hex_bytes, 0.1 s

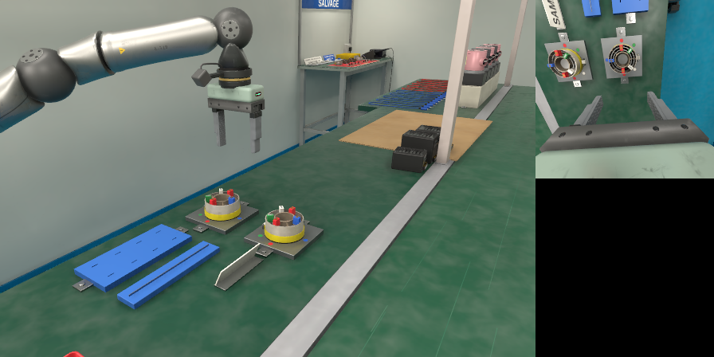R -66 240 794, 0 100 0, -82 0 57, 80. Base. Camera 386, -1 37 93, 100 1 0

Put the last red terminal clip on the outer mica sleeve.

done
